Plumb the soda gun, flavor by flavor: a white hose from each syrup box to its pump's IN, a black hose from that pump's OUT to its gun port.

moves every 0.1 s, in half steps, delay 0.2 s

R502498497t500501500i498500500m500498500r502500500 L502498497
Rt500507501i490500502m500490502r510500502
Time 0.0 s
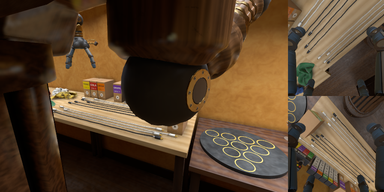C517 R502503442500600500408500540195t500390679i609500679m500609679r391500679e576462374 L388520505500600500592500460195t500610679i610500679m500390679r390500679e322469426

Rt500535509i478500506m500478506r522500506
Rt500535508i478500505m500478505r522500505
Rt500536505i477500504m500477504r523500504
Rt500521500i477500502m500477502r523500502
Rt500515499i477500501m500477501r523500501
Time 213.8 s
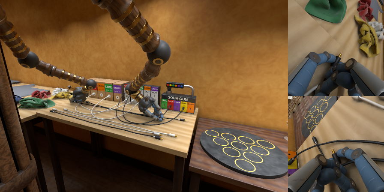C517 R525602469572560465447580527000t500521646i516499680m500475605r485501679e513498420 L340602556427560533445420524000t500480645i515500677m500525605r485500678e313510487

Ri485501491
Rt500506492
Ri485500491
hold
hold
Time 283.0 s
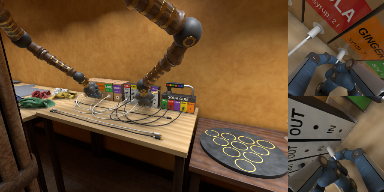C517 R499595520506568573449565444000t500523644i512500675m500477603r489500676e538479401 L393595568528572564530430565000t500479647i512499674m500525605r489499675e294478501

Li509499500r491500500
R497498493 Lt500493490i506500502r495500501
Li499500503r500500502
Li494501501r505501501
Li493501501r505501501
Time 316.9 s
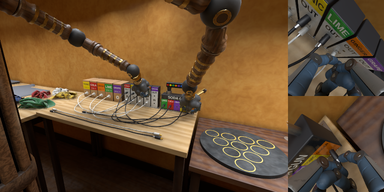C517 R578594487527573563470568433000t500525642i512512674m500477600r489512673e552466372 L499579519527576560531434569000t500479648i507501673m500524606r493500673e389477495

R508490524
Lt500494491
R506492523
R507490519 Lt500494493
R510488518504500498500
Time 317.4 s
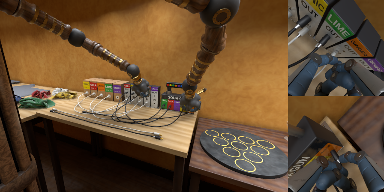C517 R578594488527573562470568433000t500525643i512512673m500476600r489512673e552465373 L499580520527576560531434569000t500479646i507501673m500524605r493500673e389477495

R505492510 Lt500494494
R500498500e495524485 Lt500494494
R495502490e495526478
R489506483e495524478 Lt500494491
R488504485i482495489r518495489e496520488
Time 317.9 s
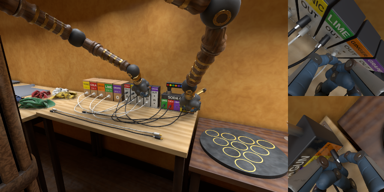C517 R578594487527573563470569434000t500525643i512508674m500476600r489509674e552467370 L499580520527576560531435569000t500479648i507501673m500524606r493500673e389477495

Ri481499488r518499488e498510496 Lt500494491
Ri481502488r518502488
Lt500494493
Ri487500491r513500491 Lt500494494
Ri509500500r491500500 Lt500494494
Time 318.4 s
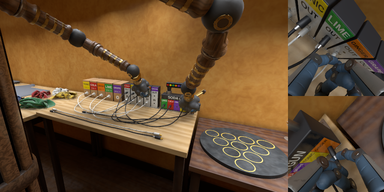C517 R577595486528572564471569434000t500525642i512501675m500476600r489501674e551469367 L499580520527576560531435569000t500479646i507501673m500524605r493500673e389477495

Lt500494494
Ri509501500r491501500
Ri507500502r492500503 Lt500494491
R498498499i500499503r499499504
Ri495499501r504499501 Lt500494491
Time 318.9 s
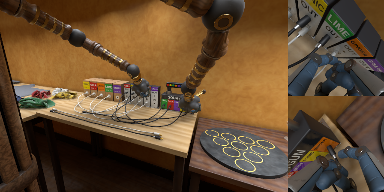C517 R576595485528572564471569434000t500525642i521501675m500477600r480501674e551469366 L499580520527576560531434569000t500479648i507501673m500524606r493500673e389477495

Ri494499501r506499501
Ri497500501r503499501 Lt500494493
Ri499500502 Lt500494494
Lt500494494
Rr500500501 Lt500494494
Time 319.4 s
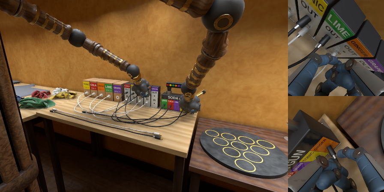C517 R576595485528572564471569434000t500525643i517500679m500476599r482500678e551469366 L499580520527576560531435569000t500479648i507501673m500524605r493500673e389477495

hold
Lt500494491i492499496r508500496
Li510499506r490500506
Lt500494491
Lr491500504
Lt500494493
hold
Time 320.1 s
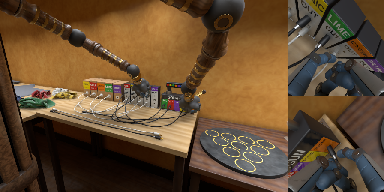C517 R576595485528572564471569434000t500525642i517500679m500476600r482500679e551469366 L499580520527576560531435569000t500479646i516500678m500524605r484500679e389477495

Lt500494494
Lt500494494
Lt500494494
hold
Lt500493491
Lt500494490
Lt500494491
Lt500494492
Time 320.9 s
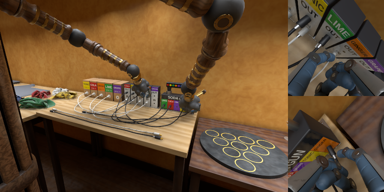C517 R576595485528572564471569434000t500525642i517500679m500476600r482500679e551469366 L499580520527576560531435569000t500479646i517500679m500524605r483500679e389477495

R496490495 L494482491e506488502
R492478490 L488458478t500494493
R492468487 L478444457t500494494
R491466485 L465444434t500494494
R490466482 L448456430499490502500
R490462479 L430474442496474502500t500494491e490502505
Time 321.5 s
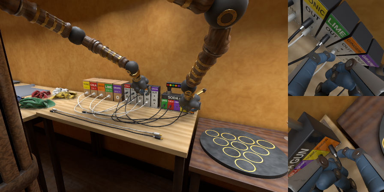C517 R575591483528572564471569434000t500525643i517500679m500476599r482500679e553464363 L496571513527575560531434569000t500479648i517500679m500524606r483500679e386471499

R487458477 L416490460493460500500e487516501
R488454475 L408498473492452502500t500494491e481524500
R486454474 L402504481491448503500
R484456473500500500500 L399506482491446503500t500494493
R488456468 L401506483492446502500
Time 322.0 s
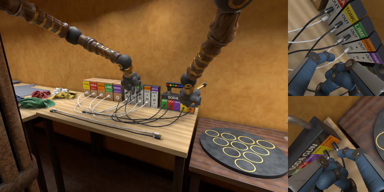C517 R573580477528572564471570434000t500525642i517500679m500476600r482500679e555454357 L475566501509579561509439578000t500479646i517500679m500524605r483500679e379476501

R487456465 L403510484493448503500t500494494
R489460462500504500500 L407512485499448504500t500494494e482532491
R492464461500510500500 L413514483504446508500e508504496
R494468458500516500500 L414516485507446507500t500494491e522478503
R495470456500522500500 L416516486509446508500e526468505
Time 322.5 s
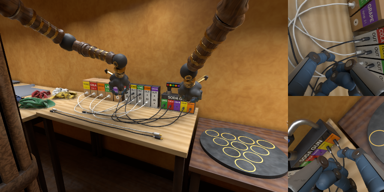C517 R570569468530572563469570435000t500525643i517500679m500476599r482500679e556445347 L448569497480582554471442576000t500479648i517500679m500524606r483500679e371483501

R496474455501524498500 L418516487508446510500t500494491e521470504
R495476453501524498500 L418520487506446509500e515480503
R496478452500524500500 L421526489507448507500t500494493e511484502
R499478451500524500500 L423534490509452508500t500494494e512488500
R500478452501526498500 L427544491508462513500t500494494e524496492
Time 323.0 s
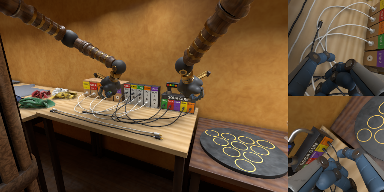C517 R570562455542571556457570443000t500525642i517500679m500476600r482500679e555442337 L425574493450576543444434550000t500479646i517500679m500524605r483500679e374476502

R500480452501526498500 L433554489510474518500t500494494e522522481
R497480453500524500500 L438564488508482520500e519546472
R499478451500524500500 L441570488508486520500t500494491e516558465
R499482466501518498500 L458552491507490514500
R498492484 L479522496t500494491
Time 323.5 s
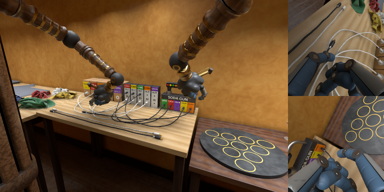C517 R571557442554571545445570455000t500525643i517500679m500476599r482500679e553442329 L407588490430563533443423528000t500479648i517500679m500524606r483500679e378483497

hold
Lt500494493
Lt500494494
Lt500494494
L499500497t500494494
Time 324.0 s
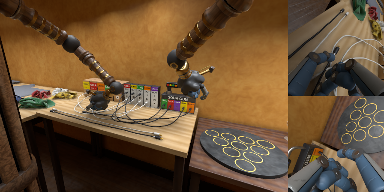C517 R571555439557571542443571458000t500525642i517500679m500476600r482500679e553443328 L403593489426559532446419524000t500479647i517500679m500524605r483500679e378486496

hold
L499498497t500494491
hold
Lt500494491
hold
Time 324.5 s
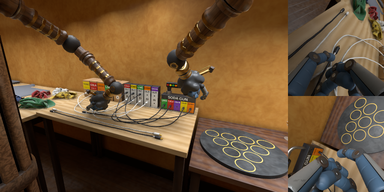C517 R571555438557571542443571458000t500525643i517500679m500476599r482500679e553443328 L403593489426559532446419524000t500479646i517500679m500524605r483500679e379486496

L493500500499500497500t500494493
L483502503494502484500
L473502509487504472500t500494494
L466502511485504469500t500494495
L466502511486502467500t500494494e405468543
L470506509486502467500
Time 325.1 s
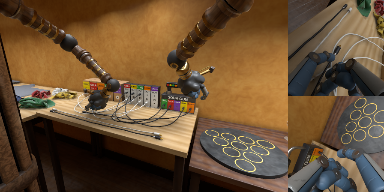C517 R571555438557571542443571458000t500525642i517500679m500476599r482500679e553443328 L400594490436570530436429530000t500479648i517500679m500525605r483500679e365482504

L474508507487502472500t500493491
L482516502491502485500t500494490
L492522502
L497526501t500494492
L498524499
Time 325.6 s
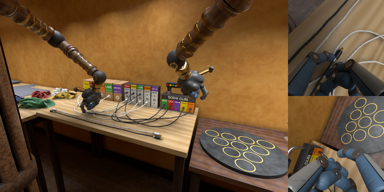C517 R571555438557571542443571458000t500525643i517500679m500476599r482500679e553443328 L394598492454586523423448538000t500479647i517500679m500524605r483500679e347479509

L498514499t500494494
Lt500494494
Lt500494494i501499500
Li501498500
Lt500494491
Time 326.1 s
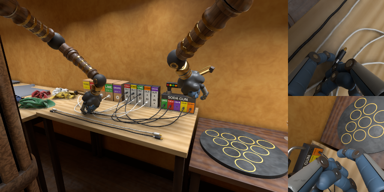C517 R571555438557571542443571458000t500525642i517500679m500476599r482500679e553443328 L394602492454586523423448538000t500479648i517501679m500524606r483500679e348481507

Lt500494490i501498501r502500500
Lt500494491i500499501r519500488
Li481500488
Lr519500488
Lt500494493r517499487
Lt500494494
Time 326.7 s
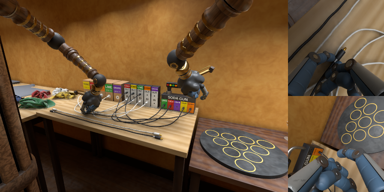C517 R571555438557571542443571458000t500525643i517500679m500476599r482500679e553443328 L394602492454586523423448538000t500479646i516500678m500524605r493500673e348481508

Lt500494495
Lt500494494
Lt500494491
hold
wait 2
L498488499
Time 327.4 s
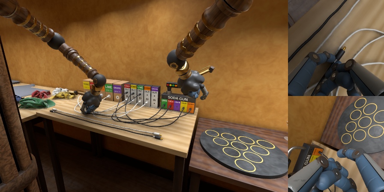C517 R571555438557571542443571458000t500525643i517500679m500476599r482500679e553443328 L394602492454586523423448538000t500479646i516500677m500524605r493500672e348481508

L501478496
L499476490502498501500
L499480480502494504500
L498490470503490507500e526508493
L495500463503490509500
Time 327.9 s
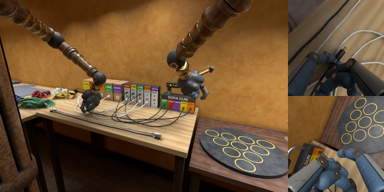C517 R571555438557571542443571458000t500525642i517500679m500476599r482500679e553443328 L395597490452585523423447536000t500479647i516500677m500525605r494500672e348480508

L495510468503492509500
L496516481503494507500
L495520490
L496520495
L498512499
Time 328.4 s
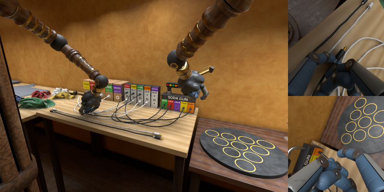C517 R571555438557571542443571458000t500525643i517500679m500476599r482500679e553443328 L394600484445581521425441529000t500479646i516500677m500524605r494500672e354485505

hold
hold
hold
hold
Lt500494495i504500500r491500501
Lt500493492i507500500
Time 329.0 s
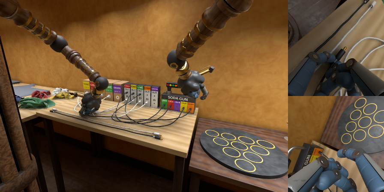C517 R571555438557571542443571458000t500525642i517500679m500476599r482500679e553443328 L394602484446581521425441530000t500479646i516500677m500524606r494500672e354486504

Li509500500r491500501
Li506500501r487500504
Lt500494492i499500501r494500505
Lt500494493i495500501r500500503
Li495500501r505500501
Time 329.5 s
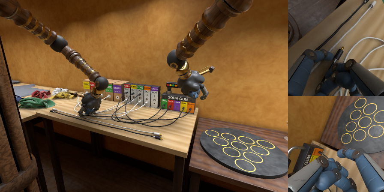C517 R571555438557571542443571458000t500525643i517500679m500476599r482500679e553443328 L394602484446581521424442530000t500479647i522500677m500524605r480500675e354486504

Rm500500510 Lt500494494r503500502
Lt500494494
Li498499500
hold
Lt500494491
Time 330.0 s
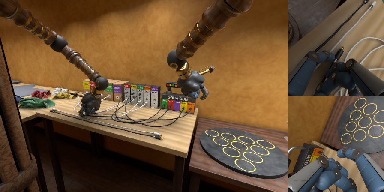C517 R571555438557571542443571458000t500525642i517500679m500476599r482500679e553443328 L394602483446581521424442530000t500479649i518501679m500524606r482500679e354486504

L496500499502500501500t500494491
L491500503504496508500t500494491
L485500505505494515500
L483500503505494518500t500494493
L483500503507494519500
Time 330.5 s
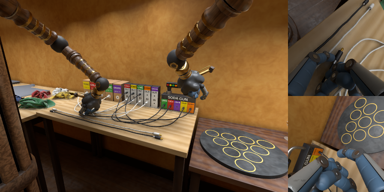C517 R571555439557571542443571458000t500525643i517500679m500476599r482500679e553443328 L392602484440577521427437527000t500479646i517500679m500524605r483500679e356487503

L486502503508496520500t500494494
L489506502508498520500t500494494
L493510500507498519500
L496510499505498518500t500494491e546518473
L496510499505500510500i501499501
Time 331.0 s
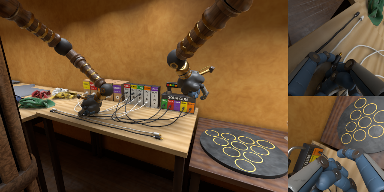C517 R571555438557571542443571458000t500525642i517500679m500476599r482500679e553443328 L389602485427564523439423519000t500479647i516501678m500524606r483500679e365492498

Li502499501r500499500
L496508499i503499502r501499499
Li504498502
Lt500493494i503499502m500501508r501499499
Li481499489r498500500
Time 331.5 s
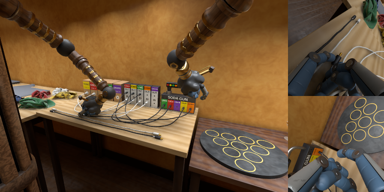C517 R571555438557571542443571458000t500525643i517500679m500476599r482500679e553443328 L389602485424560524442420518000t500479646i517501679m500525605r483500679e369492497

Rm500500510 Lt500494495r516500492
Li481499488r519500489
Lt500493492i482497488r519501489
Lt500493491
hold
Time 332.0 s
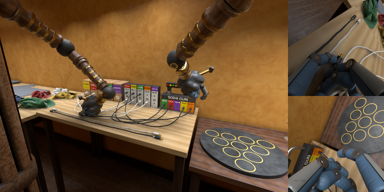C517 R571555438557571542443571458000t500525642i517500679m500476599r482500679e553443328 L389602485424560525442420518000t500480646i511501676m500524606r482499679e368492497

Lt500493492
Lt500493493i481497487
hold
hold
L500492500
L501476498
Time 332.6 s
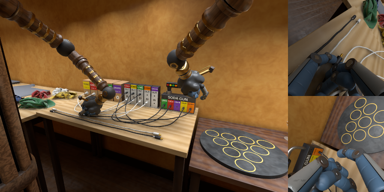C517 R571555438557571542443571458000t500525643i517500679m500476598r482500679e553443328 L389602485424560525442420518000t500479645i511501676m500525605r482499679e368492497

L502456497
L504438501499502502500
L511418512498508496500e494446532
L518402524496516492500e488426540
L523392534493522488500e481414543
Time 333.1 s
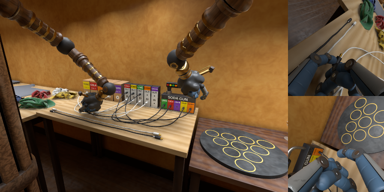C517 R571555439557571542443571458000t500525642i517500679m500476599r482500679e553443328 L391591485425561525443420519000t500479646i510499675m500524606r482499679e366484502

L527390539493526486500e478408541
R497498498 L539394540491528485500e481404536
L549400535491532485500e497402527
L562420522493538488500e536398511
L576444509497544493500e562412497
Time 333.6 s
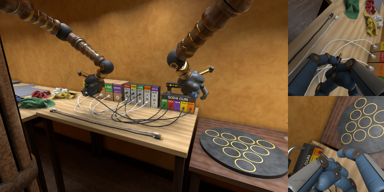C517 R571555438557571542443571458000t500525643i517500679m500476598r482500679e553443328 L400563495441572537439431539000t500479647i510499675m500525606r482499679e361459512

L588464498498548499500e569446486
L595482490500550500500e569474478
L600494486500552500500e572480473
L602500483500552500500e568482473
L604502480499552497500e555500474
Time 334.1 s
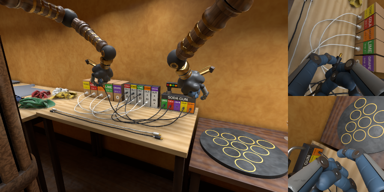C517 R572555438557571542443571458000t500525642i517500679m500476599r482500679e553443328 L425552497464575555460434563000t500479647i510499675m500524606r482499679e379444508

L606502481499554497500e547502476
L606502481501554498500
L606502484501554498500
L603506489499552497500
Rm500500510 L598512497499552497500e528488483
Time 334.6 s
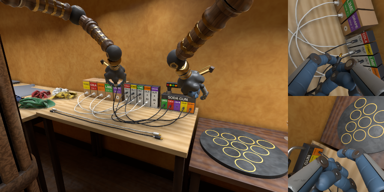C517 R571555438557571542443571458000t500525642i517500679m500476598r482500679e553443328 L455553493495575566495434575000t500479646i510499675m500524606r482499679e393442501

L591526511499546497500e522500485
L585540527498538496500e514516490
L571560549498526496500e508538491
L561572564499518497500e503554492
L553572573499514497500e481582500
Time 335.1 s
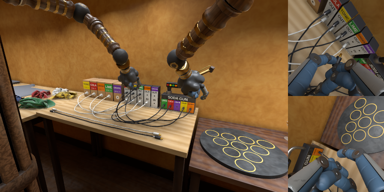C517 R571555438557571542443571458000t500525642i517500679m500476599r482500679e553443328 L483560496521575562525434571000t500479647i510499675m500525606r482499679e399444497

L541568572499512497500e473592501
L528548564499508497500
L519528548
L515516543
L513514539
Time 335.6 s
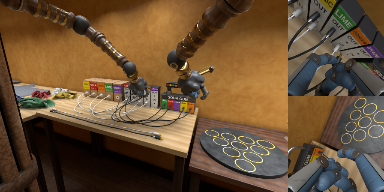C517 R571555439557571542443571458000t500525642i517500679m500476598r482500679e553443328 L496577513527576559533435568000t500479646i510499675m500524606r482499679e397460496

L505508525
L499502509
hold
hold
hold
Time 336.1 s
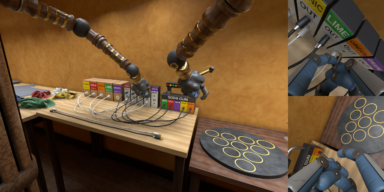C517 R571555438557571542443571458000t500525642i517500679m500476599r482500679e553443328 L499579520528575559532434568000t500479647i510499675m500525605r482499679e397462495

hold
hold
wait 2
L498496506496506502500
L501494513493510503500
L500492514494508501500
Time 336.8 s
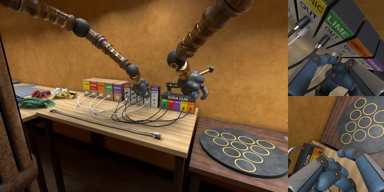C517 R571555438557571542443571458000t500525642i517500679m500476599r482500679e553443328 L499579520529576558534435568000t500479647i510499675m500524606r482499679e397462495

L501494510
L502496508
L503496507
hold
hold
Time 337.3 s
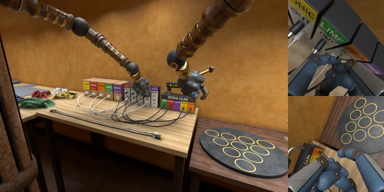C517 R571555438557571542443571458000t500525642i517500679m500476598r482500679e553443328 L500579523530578555537437569000t500479646i510498675m500524606r481498679e396461497

hold
L499498509
L503496514
L502494516
L500494514
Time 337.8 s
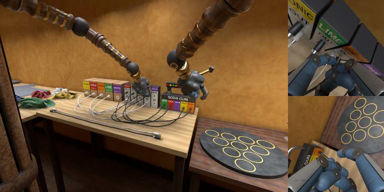C517 R571555438557571542443571458000t500525642i517500679m500476598r482500679e553443328 L500578524530578555537438569000t500479647i510496674m500525605r481496679e396461496

L498494513
L498494513
hold
L499494509
L498498503
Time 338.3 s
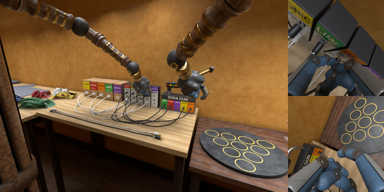C517 R571555438557571542443571458000t500525642i517500679m500476598r482500679e553443328 L501578525530578554537438569000t500479646i509495674m500524606r481495679e395461497

L495502497
hold
hold
hold
hold
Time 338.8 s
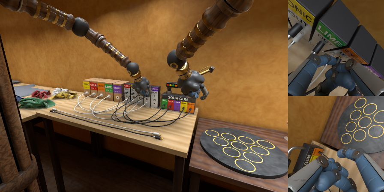C517 R571555438557571542443571458000t500525641i517500679m500476599r482500679e553443328 L500578524530578555537437569000t500479647i509497674m500525606r481498679e395461497

Lt500494494i505500500r499503500
Lt500494492i509500501r499506500
Lt500493491i509500501r498508499
Lt500493491i509500500r499507499
Li508500500r500501499
Lt500494493i504501502r501496500
Lt500494493i500502503r501495501
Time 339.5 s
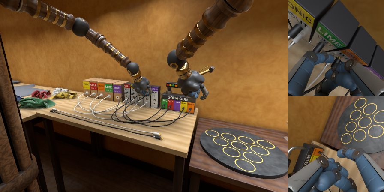C517 R571555438557571542443571458000t500525642i517500679m500476598r482500679e553443328 L500578525530578555537437569000t500479646i519497674m500524606r479506678e395461497

Lt500494494i496502502r501496501
Lt500494494i497502502
hold
hold
Lt500493491
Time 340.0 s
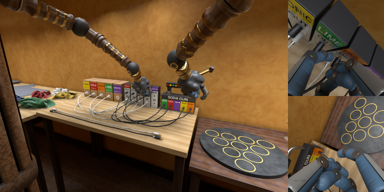C517 R571555438557571542443571458000t500525641i517500679m500476598r482500679e553443328 L500578525530578555537437569000t500480649i520500678m500524606r480500679e395461497

L495498497t500493490m500502507
L493502486505496496500e514506490
L489506476510492495500t500494492
L486508470512490496500
L487508472510490495500t500494493
L492506480507494497500t500494494
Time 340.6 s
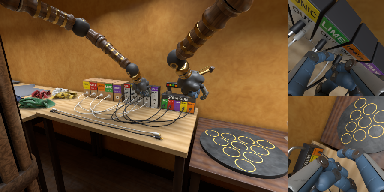C517 R571555438557571542443571458000t500525642i517500679m500476598r482500679e553443328 L499579522530574560533433567000t500479647i520500678m500525605r480500679e397462495

Lt500494494
hold
Lt500493490
hold
hold
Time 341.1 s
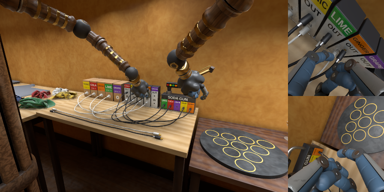C517 R571555438557571542443571458000t500525642i517500679m500476598r482500679e553443328 L498580518529572564529430565000t500480648i519500678m500524606r480500679e398464494

hold
Lt500494493i490500498r511500497
Li481500489r519500489
Lt500494494i481500489r519500489
Lt500494495i482500488r519500488
Li482500487r518499487
